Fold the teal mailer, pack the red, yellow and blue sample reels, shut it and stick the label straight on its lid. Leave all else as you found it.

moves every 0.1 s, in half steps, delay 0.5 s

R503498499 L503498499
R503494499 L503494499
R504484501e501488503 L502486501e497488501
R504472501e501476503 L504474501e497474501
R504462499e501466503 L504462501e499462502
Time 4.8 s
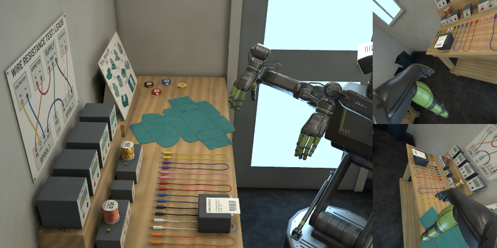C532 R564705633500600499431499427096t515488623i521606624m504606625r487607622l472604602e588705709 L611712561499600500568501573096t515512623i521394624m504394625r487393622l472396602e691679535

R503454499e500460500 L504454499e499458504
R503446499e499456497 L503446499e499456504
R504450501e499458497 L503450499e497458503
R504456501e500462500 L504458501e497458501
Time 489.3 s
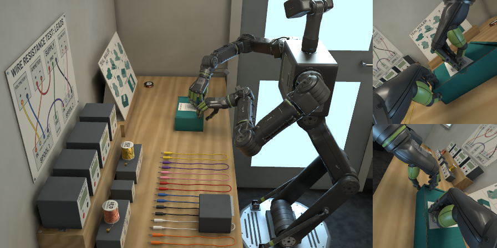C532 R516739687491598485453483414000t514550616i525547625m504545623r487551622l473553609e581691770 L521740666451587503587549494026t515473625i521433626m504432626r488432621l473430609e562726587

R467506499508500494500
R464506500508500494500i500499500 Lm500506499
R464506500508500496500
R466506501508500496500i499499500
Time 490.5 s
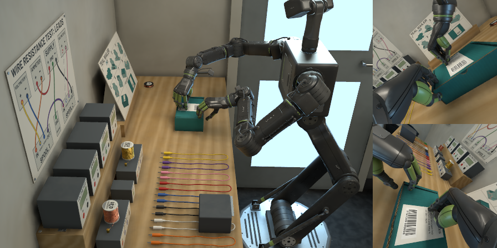C532 R498738684495599489453488413000t515548617i526551626m504545623r487551622l473553609e567692758 L521740666452587503587549494026t515474625i521433626m504432626r488432621l473430609e562726587

R517508529i499498499
R526508522
R534508512
R537508503503500499500 Lm500506500
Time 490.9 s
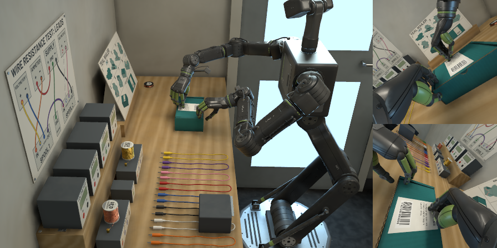C532 R495738689495599489453488413000t515548617i526552626m504546624r487551622l473553609e568692759 L520740666452587503587548494026t515474625i521433626m504432625r488432621l473430609e562726587

R537508496
R538508495 Lm499506500
R540506495
R539508497
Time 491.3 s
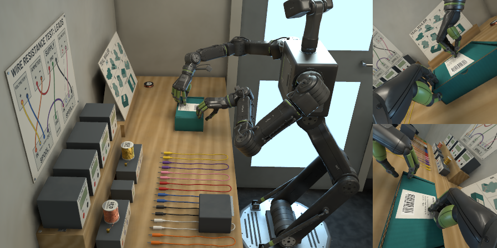C532 R497738695495599490452489413000t514547617i525550625m503546624r487551622l473553609e572692763 L520740665452587503587548495026t515474625i521433626m505433625r488432621l473430609e562726587

R539508497
R539508497i501502501
R538508495
R532508494
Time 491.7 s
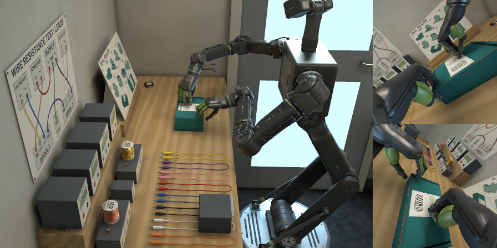C532 R504738695494599491452489413000t514546617i525549625m503546624r487551622l473553609e576691767 L521740666452587503587548495026t515473625i521433626m504432625r488432621l473430609e562726587

R520508499
Rm500503502 Lm501507500
hold
hold
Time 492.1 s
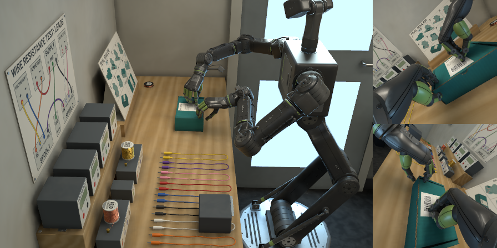C532 R512738695494599491452489413000t514546617i525549625m503546624r487551622l473553609e581691770 L521740666452587503587548494026t515474625i521433626m504432625r488432621l473430609e562726587

R504496499t495496502i500503501m499505502r500502500l499501500 L502502494t500510500i500490500m500498500r500490500l500491500
R503482499t495487503i500511502m499514503r500509501l499508501 L504484495t500512500i500488500m500496500r500489500l500488500
R501454498t495475503i501521503m498525503r500519501l499517501 L506458496m500494500r500490500
R500430500t497471503i501520501m500521501r500522500l500520500 L509436493m500490500e480478508
R491428518497506503500t501480502i500515500m501517499r500515499 L507434469501500503500m500492500
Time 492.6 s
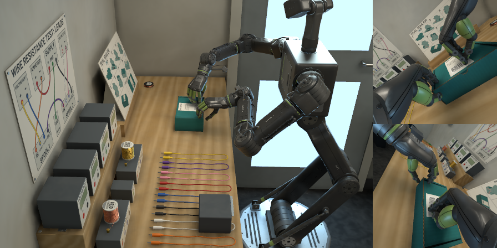C532 R515738695494599491452489413000t514546617i526551626m504546624r487551622l473553609e583691772 L521740666452587503587549495026t515473625i521433626m504433625r488432621l473430609e562726587

R480436539494510504500t502490502i498511498r500509499l501510499 L500438441501500504500
R472442549492510504500t502498501 L497442427500500506500
R470442549492510506500t502500501i498504498 L497444425500500506500e498472435
R470442549492510506500i498501499 L497444427500500506500e498470435
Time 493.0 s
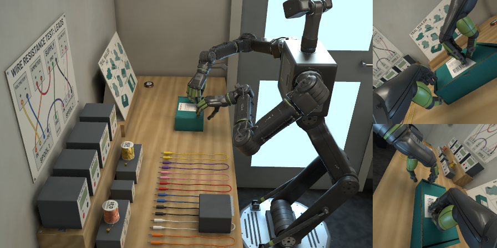C532 R515734695495599491452490413010t510535620i525559628m502560627r487560623l472562610e583689772 L521736665453588503588547495043t515484625i521422626m504429626r488422621l473419609e561725588

R475446546494510504500i498500499 L496448433500500506500e503472439
R486466527497506503500t501501501 L500468458
Rt501501501 L501486485
hold
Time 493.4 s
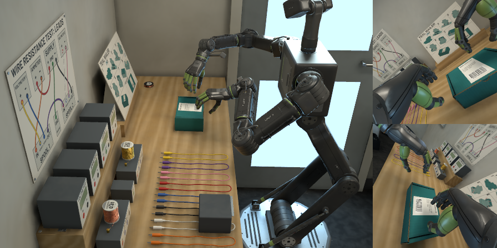C532 R511720702492599487448485416046t512515622i524576627m503577626r487577622l473578609e585685774 L521722655451587503587549495049t515485625i521421626m504421626r488420621l473418609e559720580

hold
Rt501500501i499500500
hold
L503500497502500501500
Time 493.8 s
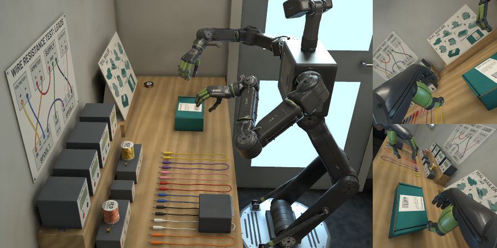C532 R505710711488598483443479420046t513516623i522577626m503577626r487577622l473579609e587682776 L520712642447585503585553494049t515485625i521421626m504421626r487420621l473418609e559715568

hold
hold
hold
hold
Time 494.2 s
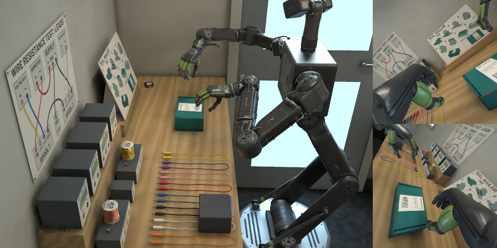C532 R505710711488598483443479420046t514516624i522577626m503577626r487577622l473579609e587682776 L520712642447585503585553494049t515485625i521421626m504421626r487420621l473418609e559715568

hold
hold
hold
hold
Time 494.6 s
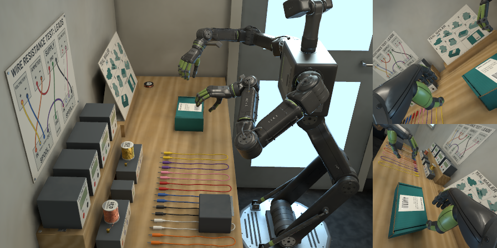C532 R505710711488598483443479420046t514516625i521577626m503577626r487577622l473579609e587682776 L520712642447585503585553495049t515485625i521421626m504421626r487420621l473418609e560715568

hold
hold
hold
hold
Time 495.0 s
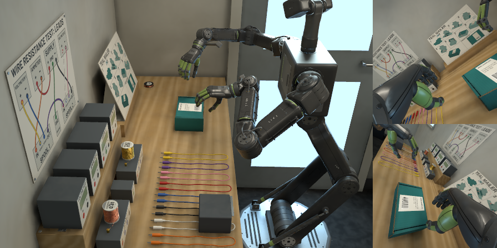C532 R505710711488598483443479420046t514516625i521577626m503577626r487577622l473579609e587682776 L520712642447585503585553495049t515485625i521421626m504421626r487420621l473418609e560715568

hold
hold
hold
hold
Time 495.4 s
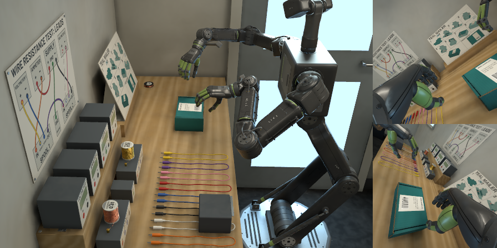C532 R505710711488598483443479420046t514516625i521577626m503577626r487577622l473579609e587682776 L520712642447585503585553495049t515485625i521421626m504421626r487420621l473418609e560715568

done
